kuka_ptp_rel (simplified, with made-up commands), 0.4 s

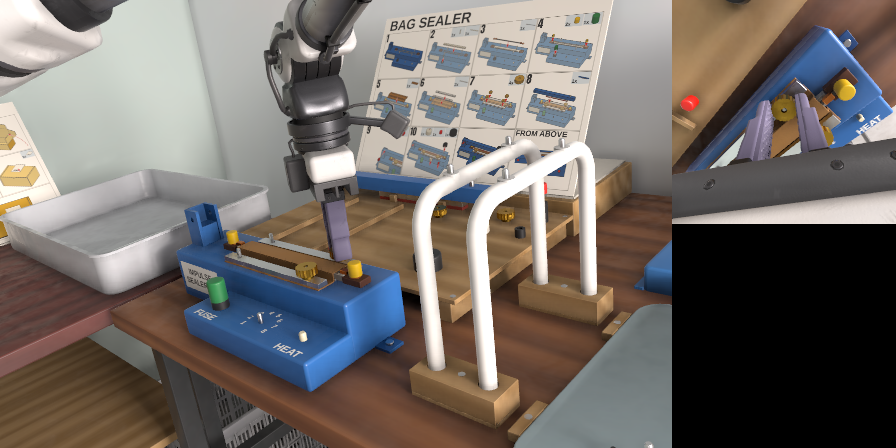R joints 64 106 -106 126 -86 68 101, 627 -30 62, 0 0 -100, -67 -74 0, 23. Torso joints 660. Base. Camera 113 -473 328, 71 62 -33, 60 -78 -15

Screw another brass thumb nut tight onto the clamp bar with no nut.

PTP_REL {A1 -0.19, A2 1.00, A3 -0.66, A4 -0.02, A5 0.68, A6 -1.16, A7 29.07}
GRIP(13.7)
